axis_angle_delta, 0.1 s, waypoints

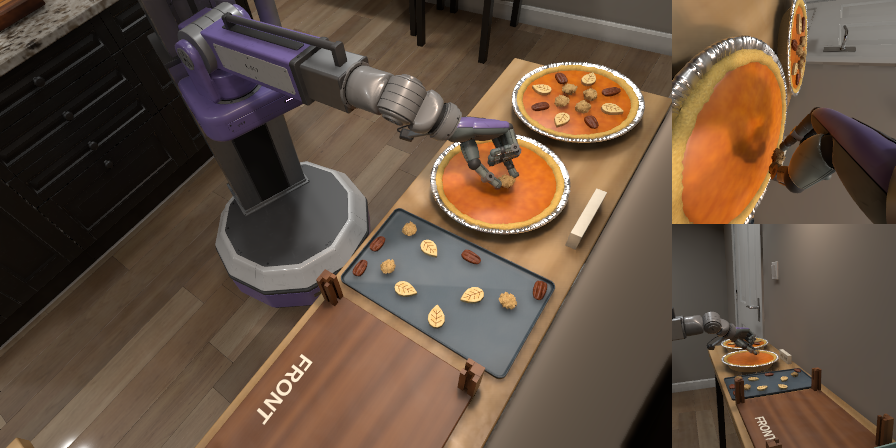R 730 282 908, 76 0 -65, 0 100 0, 6, tips 16 31 122, 15 68 123, 6 35 82, -8 30 74, -18 32 66. Base. Camera 1094 -153 1543, -57 17 -80, 49 85 -17

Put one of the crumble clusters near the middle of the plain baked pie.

position: 0.0 -0.1 -2.1; rotation: 0.38 -0.48 -0.79 0.7; gripper: 0.0; thumb: -0.1 0.4 -0.1; index: 0.1 -0.4 0.0; middle: 0.0 0.0 0.0; ring: 0.0 0.0 -0.1; little: 0.1 0.0 0.0
base: 0.0 0.0 0.0
